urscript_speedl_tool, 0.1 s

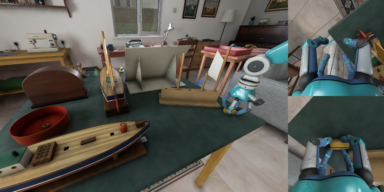R 419 324 394, 0 100 1, -58 -1 82, 32, tips 0 -22 123, 24 0 123, 0 23 124, -21 0 123. L -406 193 -27, 0 100 0, -54 0 84, 53, tips 0 33 123, 33 0 123, 0 -34 123, -33 0 123. Base. Head -28 32. Camera 339, 0 53 85, 100 0 0

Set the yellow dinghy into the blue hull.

speedl(in_tool([0.000, 0.000, 0.000, 0.00, 0.00, 0.00]), a=5) # right
rq_move(230) # right
set_thumb([0.000, 0.083, -0.069]) # right
set_index([-0.100, 0.000, -0.114]) # right
set_middle([0.000, -0.097, -0.110]) # right
set_ring([0.097, 0.000, -0.103]) # right
speedl(in_tool([0.000, 0.000, 0.000, 0.00, 0.00, 0.00]), a=5) # left
rq_move(147) # left
set_thumb([0.000, 0.000, 0.000]) # left
set_index([0.000, 0.000, 0.000]) # left
set_middle([0.000, 0.000, 0.000]) # left
set_ring([0.000, 0.000, 0.000]) # left
set_base([0.000, 0.000, 0.00])
set_head([0.00, 0.00])
